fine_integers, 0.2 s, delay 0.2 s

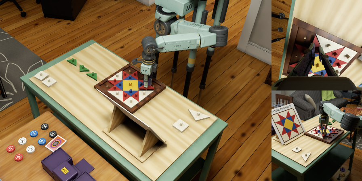R 561 155 897, 0 0 -100, 92 39 0, 10. Base. Camera 1541 945 2038, -54 -48 -69, -68 73 3
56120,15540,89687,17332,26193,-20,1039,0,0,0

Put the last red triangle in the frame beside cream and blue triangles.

56072,15514,88916,17541,26055,-25,724,-13,0,0
